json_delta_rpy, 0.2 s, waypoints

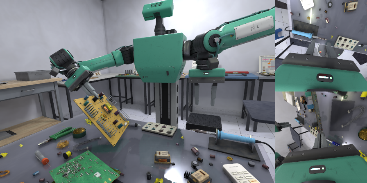R 594 -125 203, -10 66 -75, 33 -69 -65, 2. L 472 291 177, -1 1 -100, 0 -100 -1, 40. Base. Camera 1018 289 333, -88 -43 -21, -43 90 -5

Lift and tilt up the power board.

{"right": {"position": {"x": -0.8, "y": -9.0, "z": -0.8}, "rotation": {"roll": 5.2, "pitch": 6.3, "yaw": -3.7}, "grip": 0.00}, "left": {"position": {"x": 0.0, "y": -0.1, "z": 0.1}}}
